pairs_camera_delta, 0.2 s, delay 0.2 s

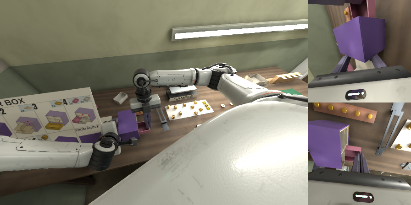R -30 119 541, 7 82 57, 97 -19 16, 2. L -189 126 547, -16 -9 98, 16 98 11, 70. Base. Camera 552, 0 -65 -76

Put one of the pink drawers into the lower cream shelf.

R: position x=-27 y=+7 z=-5 rotation rx=+0.0 ry=+0.5 rz=+0.8 grip=+10 | L: position x=+0 y=+2 z=+2 rotation rx=-0.1 ry=-0.1 rz=-0.2 grip=-1 | base forward=+0 left=+0 turn_left=+0.0
